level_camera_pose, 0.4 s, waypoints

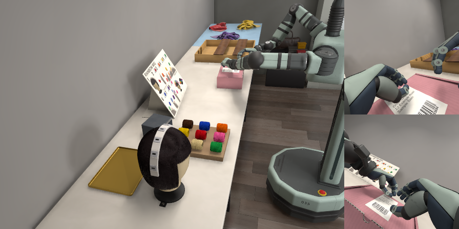R 420 632 1705, -62 70 -36, -78 -60 19, 25, tips 13 21 104, 18 58 105, 3 58 105, -10 59 102. L 332 658 1693, 19 67 72, 73 39 -56, 6, tips 14 -35 100, 18 -49 102, 3 -56 103, -11 -63 102. Base. Camera 769, -4 51 86, 100 8 0
R605658676438570464422440519025t500500500i500500500m500500500r500500500 L583665673519567572573539444006t500500500i500500500m500500500r500500500 B500500500

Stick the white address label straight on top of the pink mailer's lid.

R602657682448571452416447511025t500499500 L593668671527567569572533439026t498515505i500491503m500498502r500503500
